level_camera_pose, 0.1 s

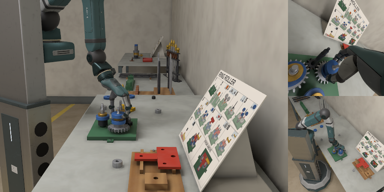R -94 345 1162, -3 100 0, 78 2 -63, 51, tips 15 10 125, 24 76 126, 7 76 126. Base. Camera 437, 0 23 97, 100 -1 0
R476586541497600500578502437051t500500500i500500500m500500500 B500500500

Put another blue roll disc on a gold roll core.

R476586541497600500578502437059t500495500i500505500m500505500
